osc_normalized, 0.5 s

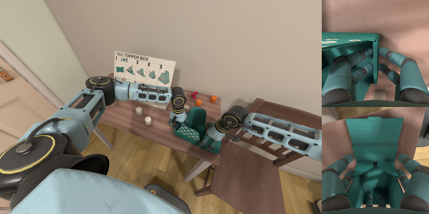R 458 -57 34, 1 17 -99, -100 6 0, 84, tips 19 -50 131, 19 50 131, -19 52 130, -19 -53 131. L 467 100 28, -1 -15 -99, 7 99 -15, 9, tips 19 13 129, 19 -12 128, -19 -11 128, -19 13 129. Base. Head 27 48. Camera 124 37 567, 59 31 -74, 46 -89 0

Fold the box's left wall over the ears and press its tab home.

[0.000, 0.000, 0.000, 0.000, 0.000, 0.000, -0.60, 0.000, -0.017, 0.000, 0.000, 0.013, 0.001, 0.000, 0.014, 0.001, 0.000, -0.009, 0.005, 0.001, 0.034, -0.016, -0.029, 0.002, 0.002, 1.00, 0.000, -0.032, -0.012, 0.000, 0.035, -0.014, 0.000, 0.035, -0.014, 0.000, -0.039, -0.014, 0.000, 0.000, 0.000, 0.000, 0.000]
